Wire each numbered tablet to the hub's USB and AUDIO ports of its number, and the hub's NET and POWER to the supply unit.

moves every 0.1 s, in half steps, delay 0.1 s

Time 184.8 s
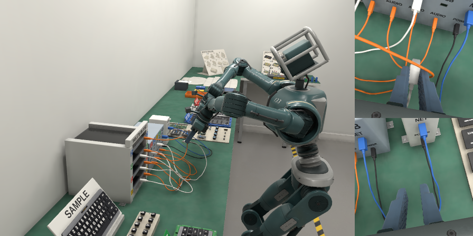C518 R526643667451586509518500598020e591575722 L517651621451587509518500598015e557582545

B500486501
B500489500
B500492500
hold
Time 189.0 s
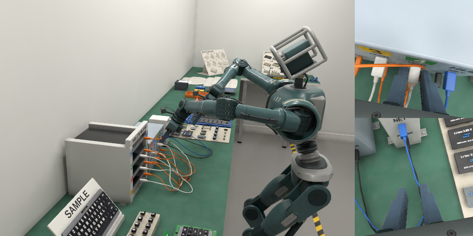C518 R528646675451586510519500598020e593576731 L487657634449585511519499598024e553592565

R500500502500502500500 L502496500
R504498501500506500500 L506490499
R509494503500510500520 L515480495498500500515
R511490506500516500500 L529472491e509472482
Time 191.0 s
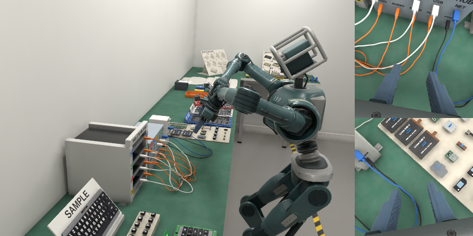C518 R540636682465586536572500570040e593569725 L527636619451587509520501598040e566576541

hold
B503501501
B512507506
B525514512
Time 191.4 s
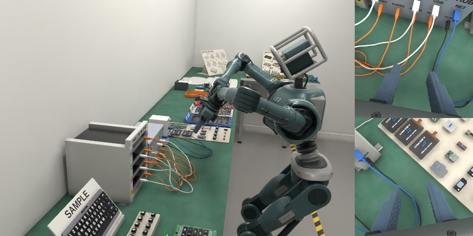C518 R539636682465586536572500570040e593569725 L527636618451587509519501598040e566575541

B537521517
B546527520
B550530523
B549529523
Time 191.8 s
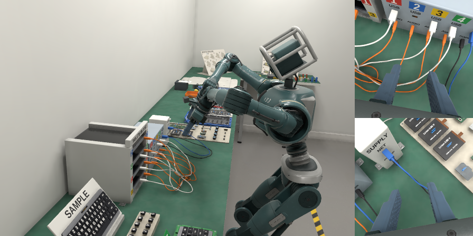C518 R521636671463586534568500573040e573569717 L511636607451587507515501599040e554575531

B545526521
B538522517
B527516513
B514508507
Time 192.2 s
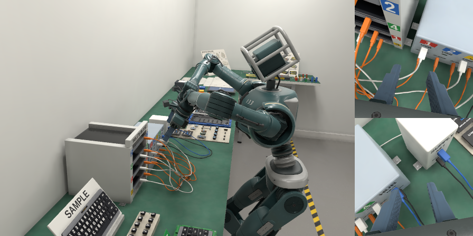C518 R496636654461587532563500577040e545569703 L491636590451587504508501600040e539575517

hold
hold
hold
hold
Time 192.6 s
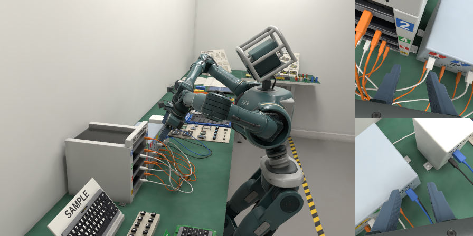C518 R493636651461587531562500578040e540569701 L488636587451587503507501600040e536575514

hold
hold
R500500512500504500478 L502500498
R499500531500508500500 L501500496
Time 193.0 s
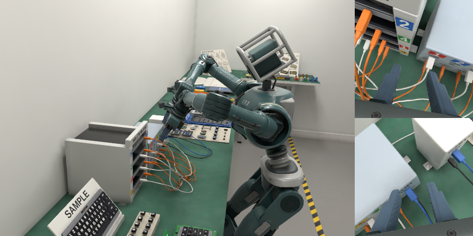C518 R493636651461586531562500578040e541569701 L488636587451587503507501600040e536575514

R500498555500514500500 L503498493500498500500
R500498577500520500500 L504498491500496500510
R499498596500524500500 L506498487500496500500
R499496608500528500500 L505498483500496500500
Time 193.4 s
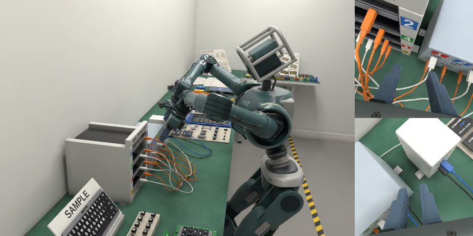C518 R492636662464587535570500571018e544570708 L488636585451587502506501600040e537575513

R500496612500530500500e542508555 L507498481500494500500
R500496612502528500500 L510496478500494500500
R499496610502528500500 L512496474500494500500
R499496610500530500500 L511496470500492500500
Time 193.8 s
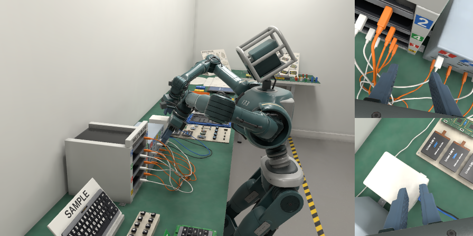C518 R492635687473587542584500555018e553572721 L490635581450587501502500600050e539576510

R500498612500530500500 L512496467500490500500
R500498612502528500500e532512531 L514496465500490500500
R499496608502528500500e527514526 L516496465500490500500
R499496606500528502500e521532529 L514494463500490500500
